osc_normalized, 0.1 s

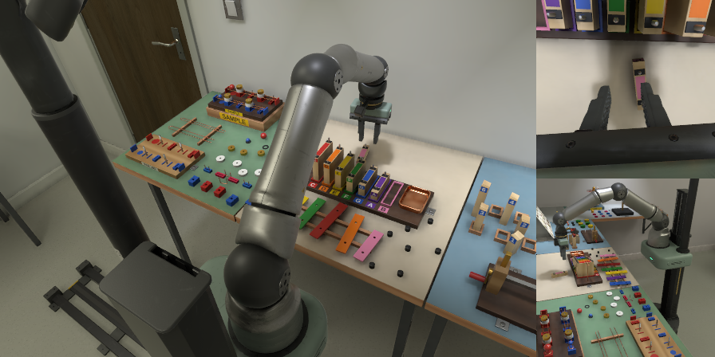R 690 52 114, 0 0 -100, -10 99 0, 34. Base. Camera -235 -284 810, 59 48 -65, 55 -83 -12

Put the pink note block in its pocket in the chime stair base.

[0.058, 0.047, -0.087, 0.000, 0.002, 0.018, 0.38, 0.000, 0.000, 0.000]
